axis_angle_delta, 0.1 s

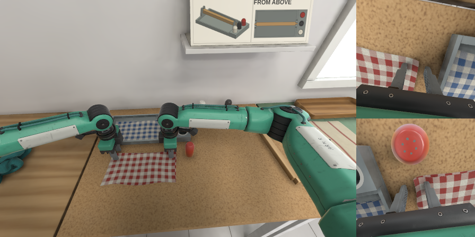R 531 -6 14, 0 0 -100, -100 3 0, 35. L 540 230 14, 0 0 -100, 100 -3 0, 36. Base. Head -5 42. Camera 139 -6 560, 74 -6 -67, -8 -100 0

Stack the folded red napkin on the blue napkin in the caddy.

right position: -0.6 0.0 -0.3; rotation: 0.13 0.99 0.05 0.1; gripper: 3.6
left position: -0.6 0.0 -0.2; gripper: 3.6
base: 0.0 0.0 0.0
head: -0.2 0.0
